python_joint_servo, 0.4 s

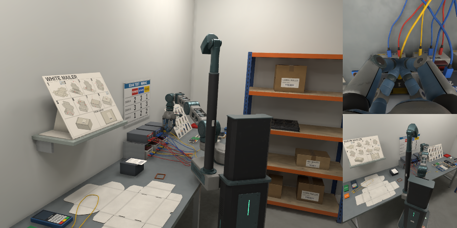R joints -21 12 63 27 -46 88 -42, 723 195 157, 3 3 -100, -12 99 3, 0, tips 0 -8 157, 9 0 158, 0 7 158, -9 0 158. Torso joints 583. Base. Camera -1409 734 731, 95 -25 -20, -25 -97 3
arm.servo_j([-0.361, 0.217, 1.097, 0.467, -0.811, 1.532, -0.736])
arm.gripper.move(0.000)
arm.move_thumb(0.000, -0.008, 0.157)
arm.move_index(0.009, 0.000, 0.158)
arm.move_middle(0.000, 0.007, 0.158)
arm.move_ring(-0.009, 0.000, 0.158)
torso.move(0.583)
base.move(0.000, 0.000, 0.000)

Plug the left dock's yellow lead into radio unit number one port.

arm.servo_j([-0.305, 0.105, 1.070, 0.507, -0.573, 1.528, -0.917])
arm.move_thumb(0.000, 0.028, 0.127)
arm.move_index(-0.041, 0.000, 0.105)
arm.move_middle(0.000, -0.043, 0.103)
arm.move_ring(0.041, 0.000, 0.104)
base.move(0.000, 0.000, -0.002)
